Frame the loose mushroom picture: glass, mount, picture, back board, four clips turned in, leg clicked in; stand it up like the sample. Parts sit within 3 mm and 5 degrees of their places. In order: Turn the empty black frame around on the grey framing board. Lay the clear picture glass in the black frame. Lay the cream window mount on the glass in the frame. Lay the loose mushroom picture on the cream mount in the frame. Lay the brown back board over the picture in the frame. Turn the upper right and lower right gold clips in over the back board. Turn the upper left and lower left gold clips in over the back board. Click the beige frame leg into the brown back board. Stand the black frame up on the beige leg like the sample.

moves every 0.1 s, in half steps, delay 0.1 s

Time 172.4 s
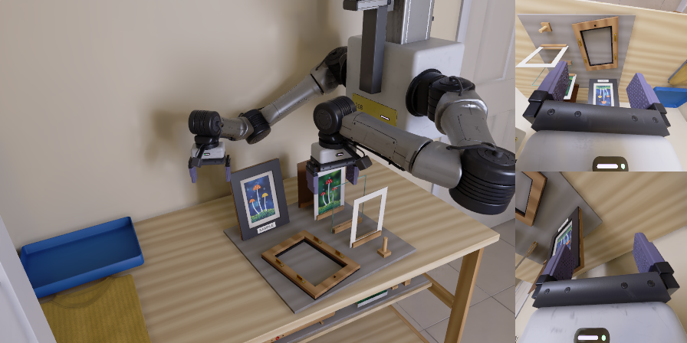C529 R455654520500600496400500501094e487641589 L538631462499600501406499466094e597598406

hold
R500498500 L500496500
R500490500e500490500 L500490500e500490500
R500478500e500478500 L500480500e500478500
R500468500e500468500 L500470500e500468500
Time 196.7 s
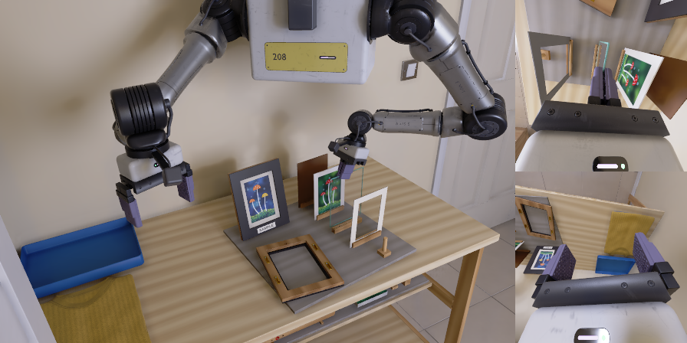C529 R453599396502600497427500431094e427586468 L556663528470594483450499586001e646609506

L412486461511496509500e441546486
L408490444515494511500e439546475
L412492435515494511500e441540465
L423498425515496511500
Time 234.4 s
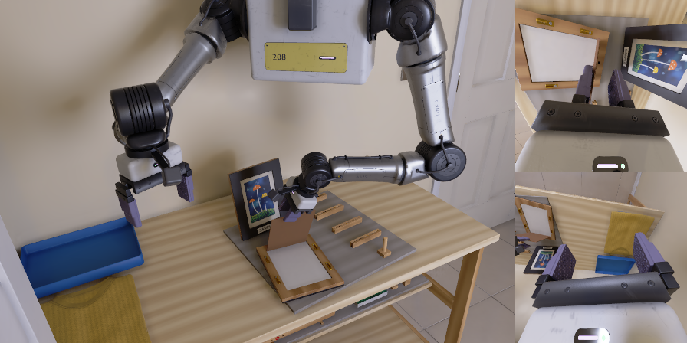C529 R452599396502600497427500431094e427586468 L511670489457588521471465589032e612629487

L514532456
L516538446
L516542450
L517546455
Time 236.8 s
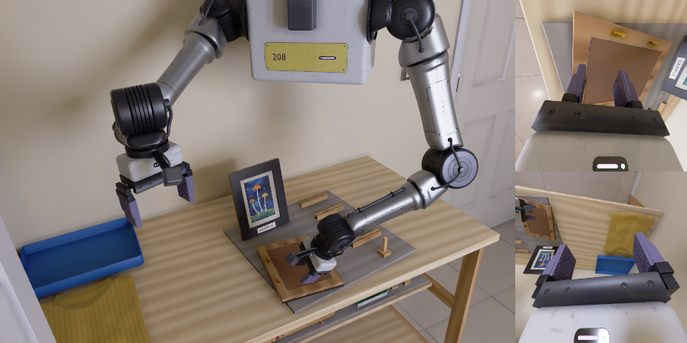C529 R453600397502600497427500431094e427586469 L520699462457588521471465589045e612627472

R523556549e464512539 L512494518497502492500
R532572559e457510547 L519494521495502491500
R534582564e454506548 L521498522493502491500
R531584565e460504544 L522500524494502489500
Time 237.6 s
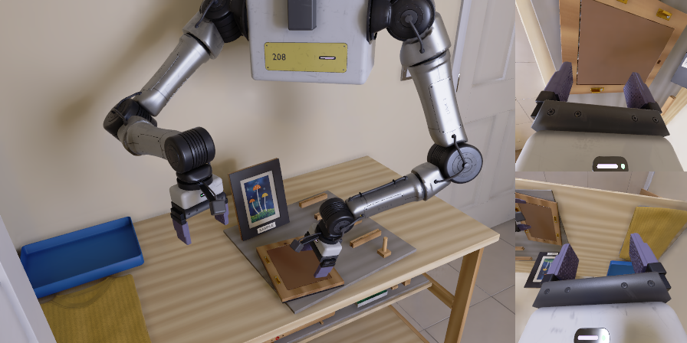C529 R466631421502600497423500436083e415592486 L528698471470594515469475592083e617626477

R531584561503560499500 L521504522494502489500
R531584561503562499500 L522506524496502490500
R531584561501564498500 L522508524496502490500
R534584560500564500500 L522506524496500490500
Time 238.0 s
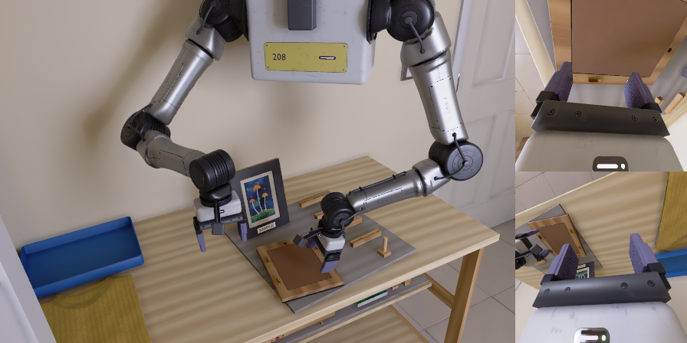C529 R472649434502600498403501476083e419605497 L533699476478597512469482593083e619626481

R532584559502562501500 L522506524495500491500
R531586561503564499500 L523508523494502489500
R529586560503564499500e547550569 L521510522494502489500
R529586560502562501500 L520508524496502490500
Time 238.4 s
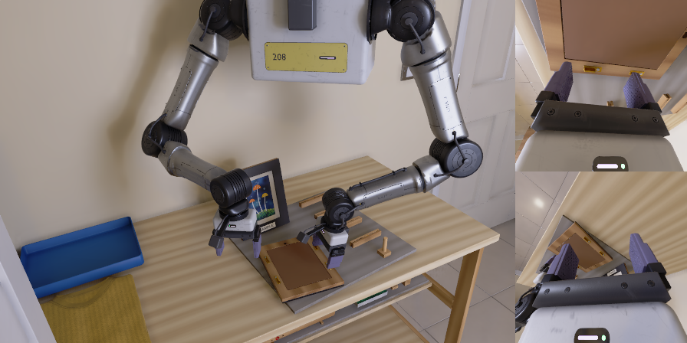C529 R479668447501600499403502523083e427616510 L538701481485599507468488594083e620626485

R532586559500562500500 L523510523496502490500
R532586559500564500500e541528556 L522510520496502490500
R530586558502564501500e532520542 L519512521495502491500
R527584555502560501500e522512526 L519514521493500491500
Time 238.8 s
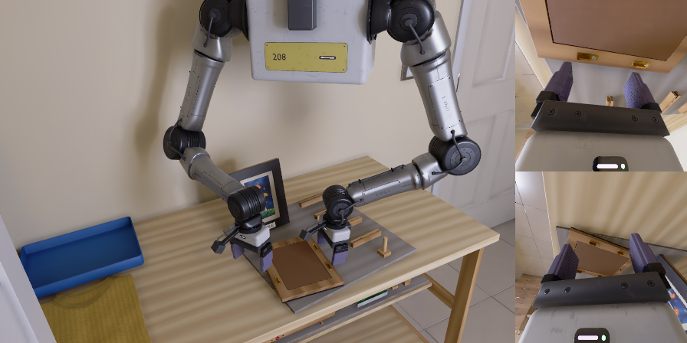C529 R486687460501600500424501565083e438625524 L542703486493600504469494595083e621626488

R526576546500554500500e514506512 L517514516495500491500
R519562536500544500500e515506511 L512512514497502492500
R512542522500530500500e514506508 L507510505498502495500
R506526516500518500500e507504505 L505508504499500497500
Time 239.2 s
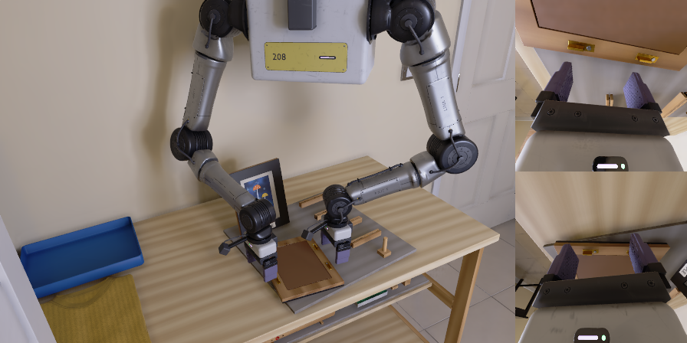C529 R491702469500600500453500588083e442627528 L546706489499600501469499595083e621626491

R503512508500508500500e502500501
hold
hold
hold
R500506500 L496510498
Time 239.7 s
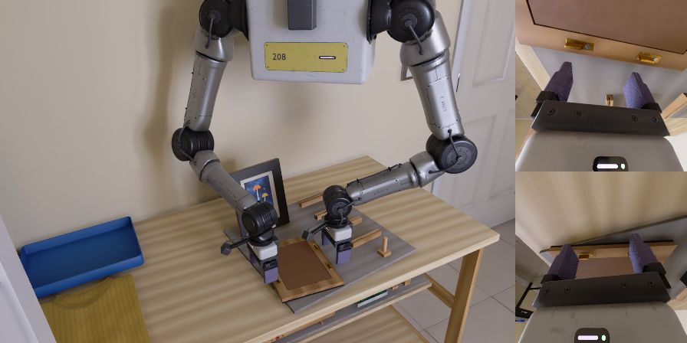C529 R492705471500600500458500591083e443627529 L546706489500600501469499595083e620626491

R500514500499502502500 L495522496
R499516502 L495526496498500499500
R503516503 L497524497e486506492
R522510509e505502489
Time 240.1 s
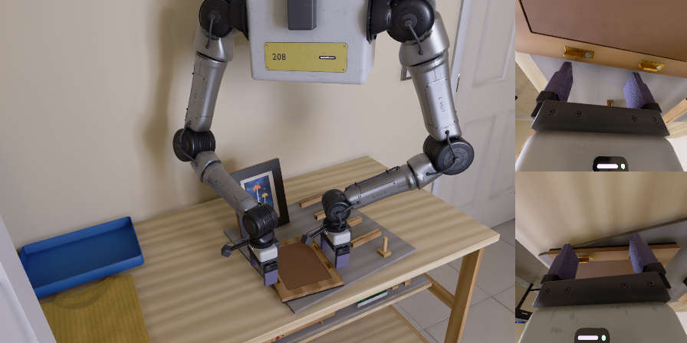C529 R492707471499600500459500591083e444628529 L545710489500600500469500595083e618627491

R542504513e505500478 L498504499
R554500516e506500474
R564500524501500498500e513502475
R540500514498512499500e508500482
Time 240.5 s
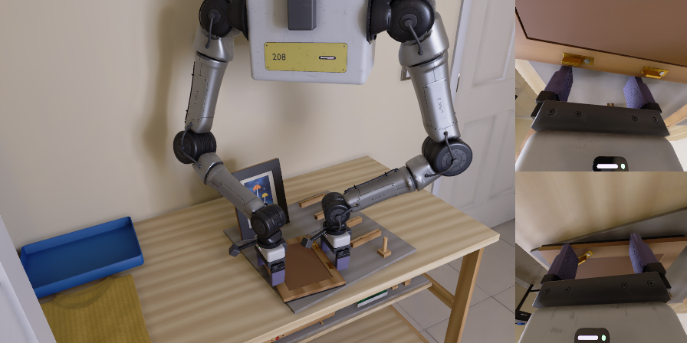C529 R499708474499600500460500591083e446628525 L545712489500600500469500595083e617627490

R516500509500522500500e501498492
R506500511500516500500e497498497
R507500514e495498496
R508500516e494498498
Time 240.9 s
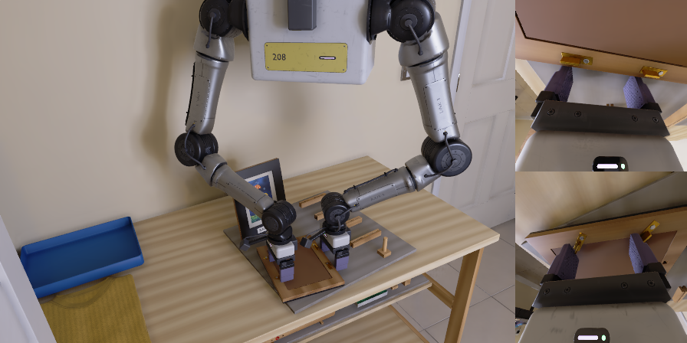C529 R505708476499600499470501595083e447628522 L545712489500600500469500595083e617627490

R506500518e494498498
R503500519e492496499
R502500516e492496499
R502500512e494498500
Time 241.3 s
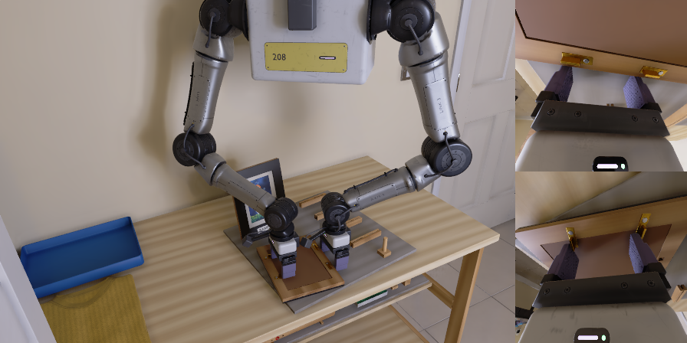C529 R506708480499600499470501595083e445627522 L545712489500600500469500595083e617627490

R498498506e493498497 L500498500
R486486492 L504490502500502500500
R471476477 L506482500
R457484467 L503478499500508500500
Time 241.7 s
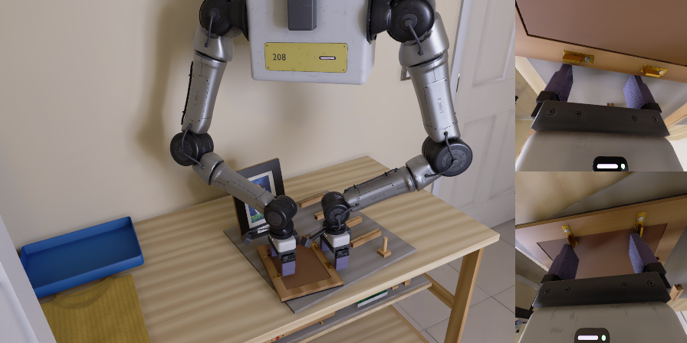C529 R505707481499600499470501595083e443626521 L545711489500600500470500595083e618627490

R446500464 L497476497500512500500
R442506467 L495476496500514500500
R446506469 L493478497500514500500
R467504480 L496488498
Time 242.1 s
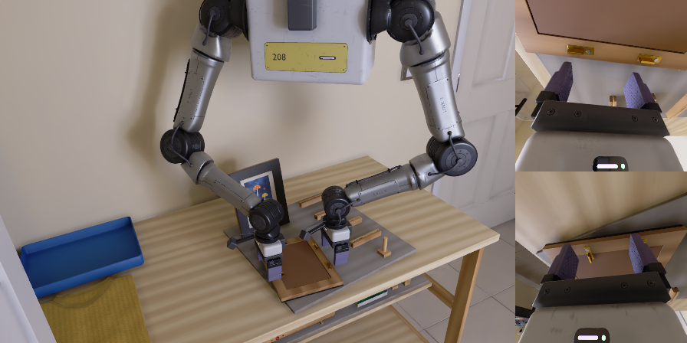C529 R494706474499600499470501595083e437623519 L545706488500600500477500597083e620626488

hold
L502500501
R500500500
R500502500
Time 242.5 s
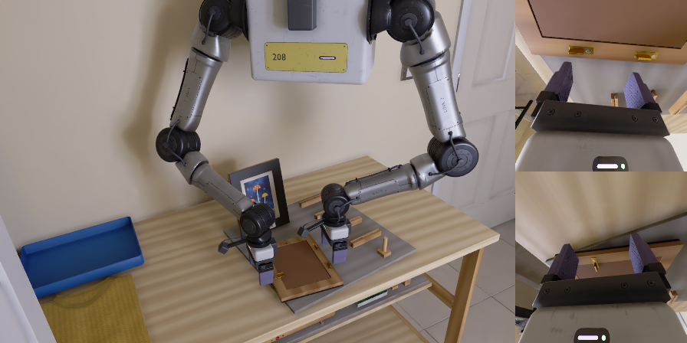C529 R490706471499600499470501595083e435622518 L545704488500600500481500598083e620626487

R501512503501502498500 L500508500500502500500
R505522504 L500516500
R503526503503502499500 L499518502500502500500
R503524503 L496516500
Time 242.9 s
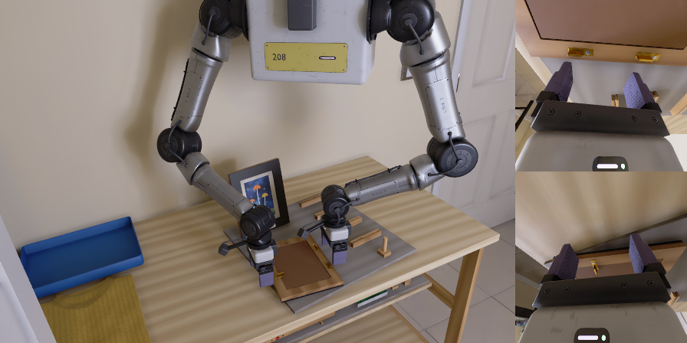C529 R490709472500600499470501596083e436623518 L544706488500600500481500598083e619626487

R503514503 L477510493
L456502486
L444500483
L434498481501500503500
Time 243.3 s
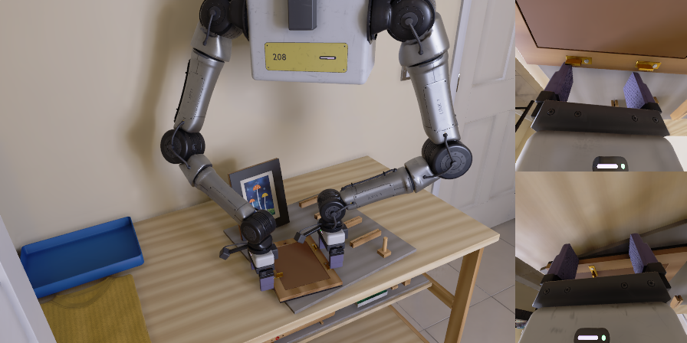C529 R490712472499600500472500596083e437624518 L542708487501600500481501598083e615628487

L451500488501490503500
L479500498500480500500
L489500506500484500500
L484498506
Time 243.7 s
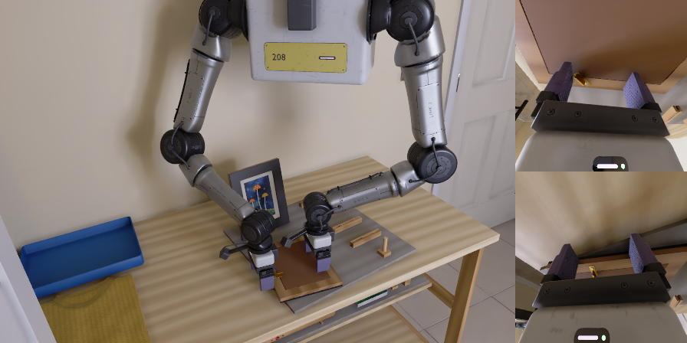C529 R491712472500600500471500596083e438624518 L532708485500600500474500596083e607630488

L484500508
L485500511
L486500512
L488500512
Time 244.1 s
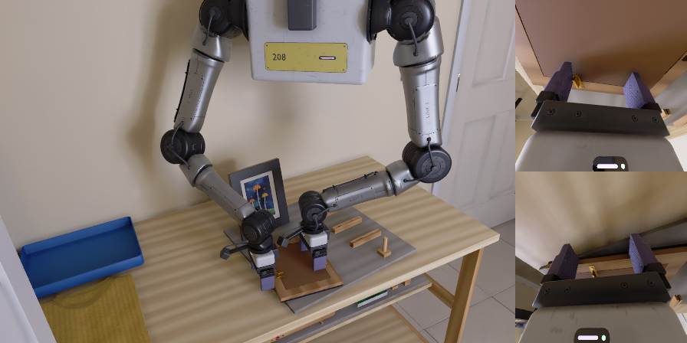C529 R491712472500600500471500596083e438624518 L528708486500600500471500596083e604631490

L494500510
R498496499 L498496506
R496472498e480490496 L510478496
R493452497 L522460490
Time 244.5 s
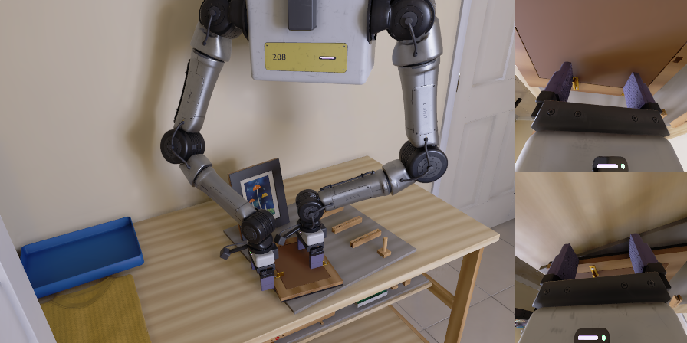C529 R491712472500600500471500596083e438624518 L527708488500600500471500596083e603631491

R495464496 L518470488
R498488499 L508490497
hold
hold
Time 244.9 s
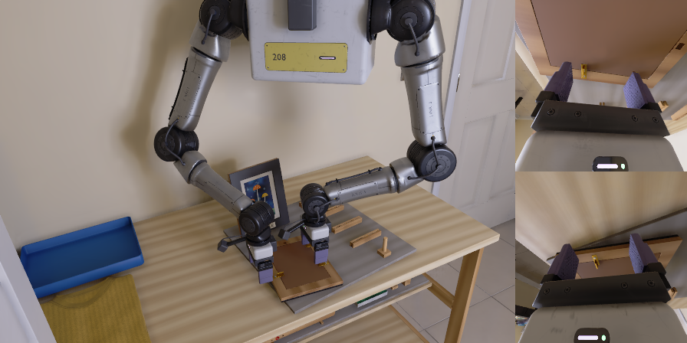C529 R490705472500600500471500596083e434622518 L530702486500600500471500596083e607630490

R503484493505502493469 L514490502498498504460
R508466486512504488500 L533482505498494506460
R514448471518506482500 L557480509494492508460
R520438463523508475500 L573480511493492512461
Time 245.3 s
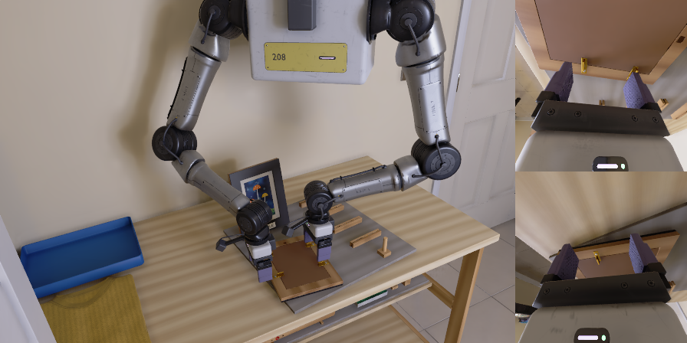C529 R490701470505600504472497596083e432621517 L533700487498600499469500595078e612629491

R523432455526508474500 L582482512493492512500e594460509
R524432454528508475500 L582486512493490512500e588454507
R523432451528508475500 L582488512495490513500e587450510
R523434451528508475500 L583490513495490513500e583446513
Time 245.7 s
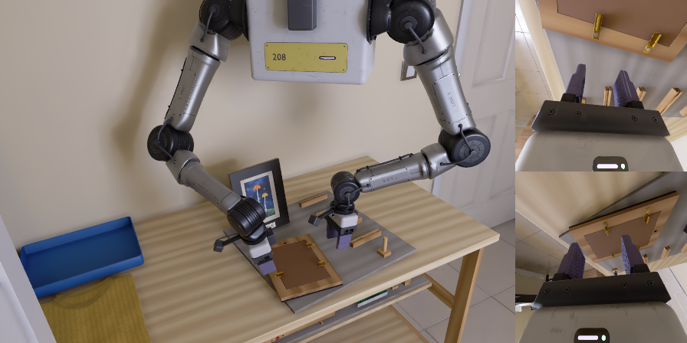C529 R495687461523595522476484596055e432618509 L550696490489599493463502593042e631621493

R522434453528506475500 L584492516495490513500
R522432453528506475500 L584492516494490515500
R522434453530506476500 L582492512494492515500
R522436453529506477500 L580496512495492513500
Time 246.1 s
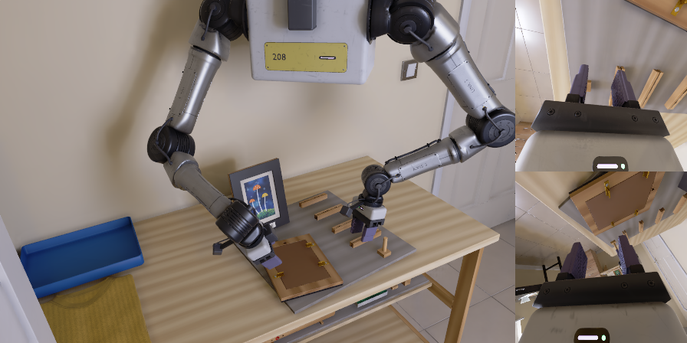C529 R499672451542582538477469592052e435616498 L568694493480597488456502590039e648609496

R520442458526506480500 L572502510495492511500
R513452469520504482500 L558506511496494509500
R508466480514502488500 L538506507497496507500
R505480487509502495500 L523506503
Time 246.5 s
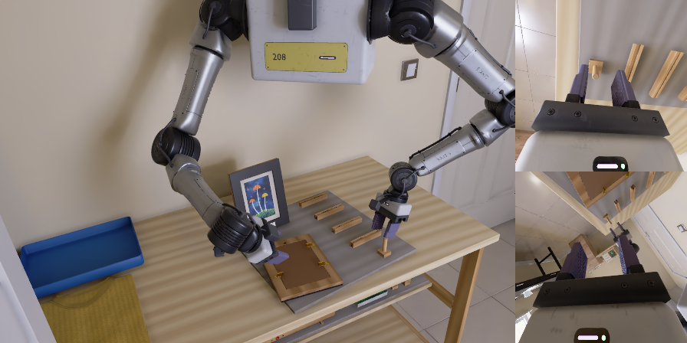C529 R503660442555566551474456586052e440613489 L583694495472595484451500587039e658597499

R503492493 L511504500499498502500
hold
R498500499500500500500
hold
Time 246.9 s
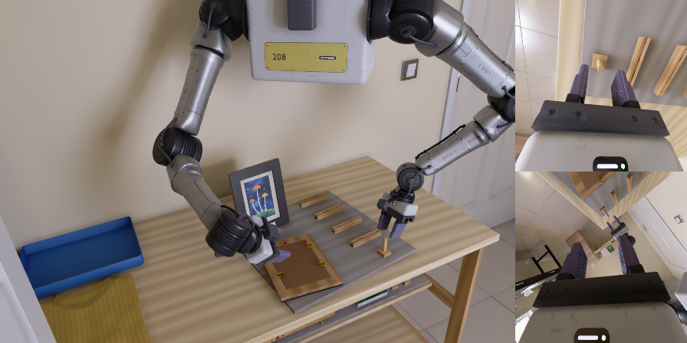C529 R504657440557563553474453584052e441613487 L587695495470594482450500586039e660596500

L498504499
L492524494
L484544491
R499500502 L481552488501500498500
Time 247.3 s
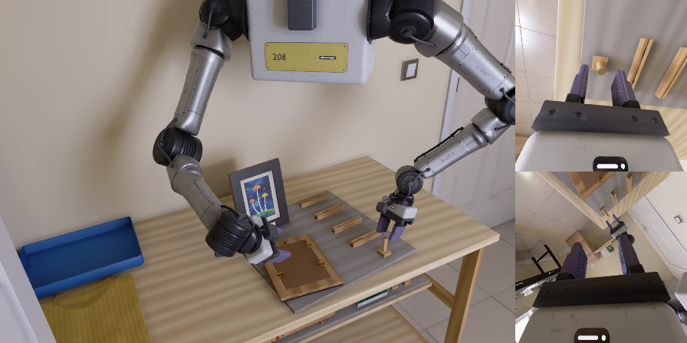C529 R504657440557563553474453584052e441613487 L585698495470594482450500586039e659597500

L483548489
L490530492
hold
L502500501
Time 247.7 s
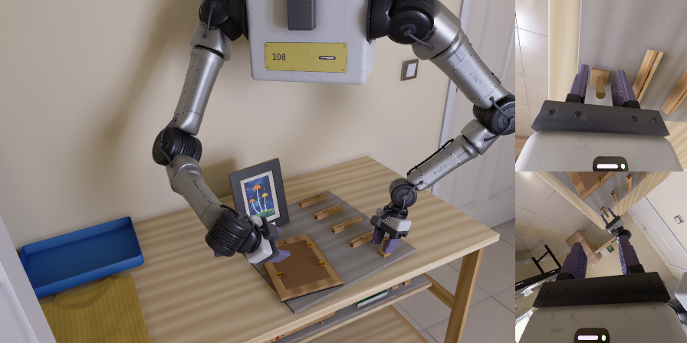C529 R504657440557563553474453584052e441613487 L582707493471594483449500586039e652604500

L500500500502500501461
L500500500
hold
hold
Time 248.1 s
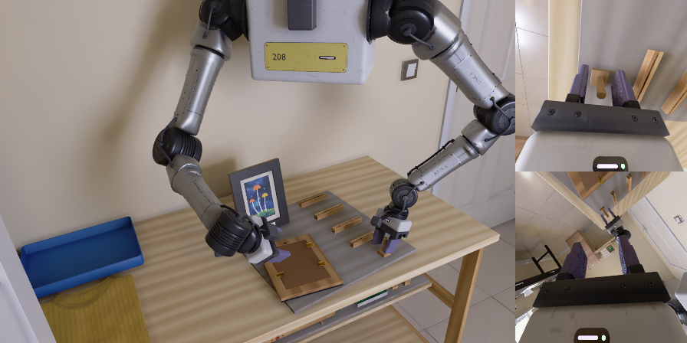C529 R504657440557563553474453584052e441613487 L583707492471594483449499586035e653604500

L499500502
hold
hold
hold
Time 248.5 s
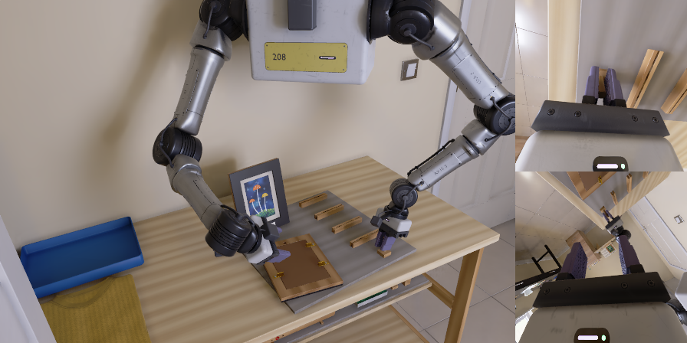C529 R504657440557563553474453584052e441613487 L582707493471594483449499586011e653604500

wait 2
L500482500e508492490
L497466501e516484487
L481468503
L456478507500502500500
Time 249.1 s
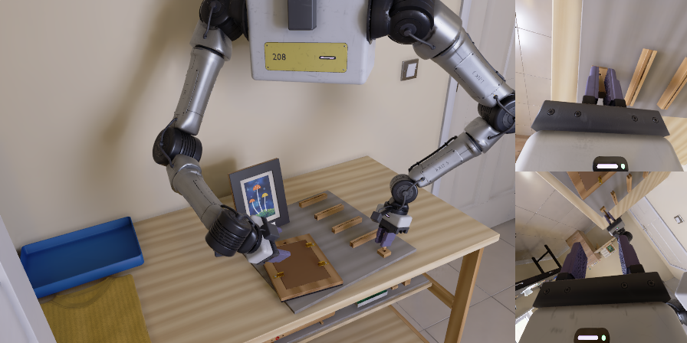C529 R504657440557563553474453584052e441613487 L582702493471594483450500586011e654602498

L426484512503504499500
L405486514505506498500
L395490517508508497500
L393492518508510497500
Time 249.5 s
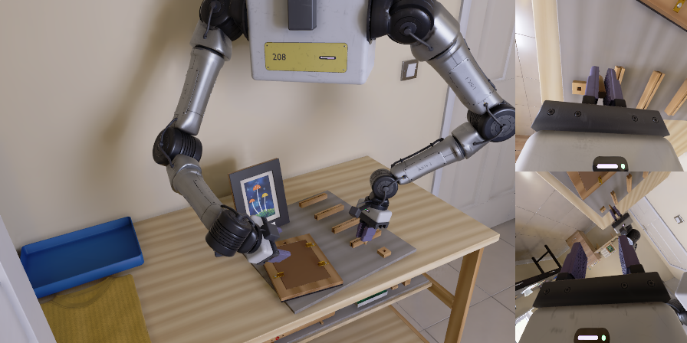C529 R504657440557563553474453584052e441613487 L565699496471595487452498588011e648608499

L393494518508510497500e424556494
L395496517509510495500
L395498517510510496500
L395500519510508498500
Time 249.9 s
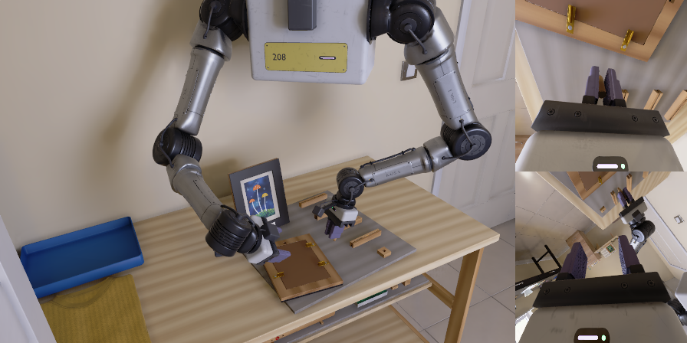C529 R504657440557563553474453584052e441613487 L542698500474596495459494591011e632620499

L397502518508508497500
L402502517508510497500
L411504517507508499500
L423506513507506499500
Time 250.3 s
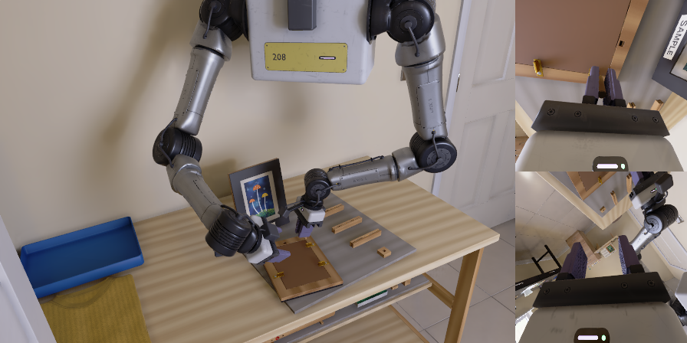C529 R504657440557563553474453584052e441613487 L520698504476597503465489593011e612629500

L440508509505506498500e437512491
L454510507504504500500
L470508505
L482506506502502501500
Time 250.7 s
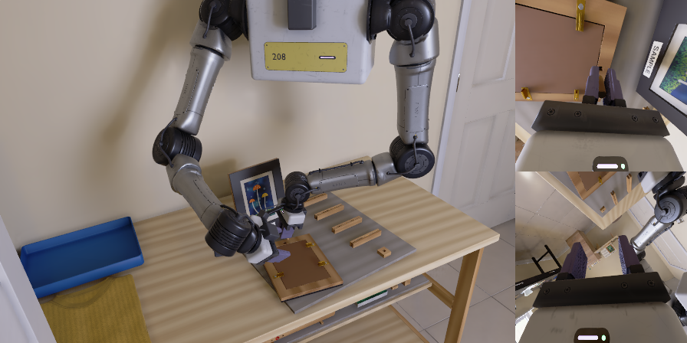C529 R504657440557563553474453584052e441613487 L508700506477597507468486594011e598632499

hold
L498500499
hold
hold
L500506500
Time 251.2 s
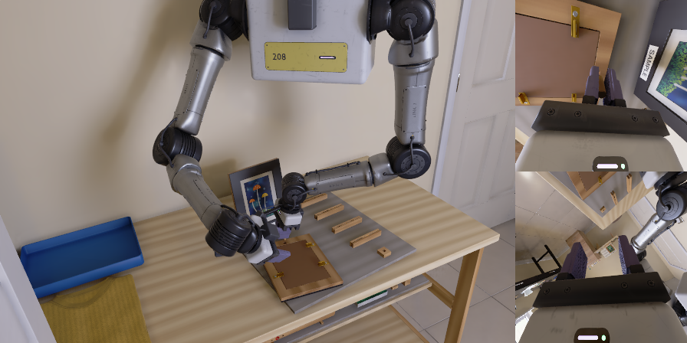C529 R504657440557563553474453584052e441613487 L506701506477597508469485594011e595632499

L500514500
L500516500
L501514498
L500508496
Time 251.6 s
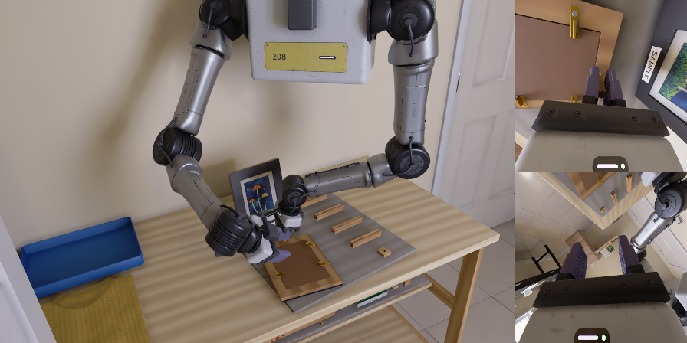C529 R504657440557563553474453584052e441613487 L506703506477597508469485594011e595632499

L497502492497500501500
L499502497489500506500
L501504503480500511500
L505502509476500512500
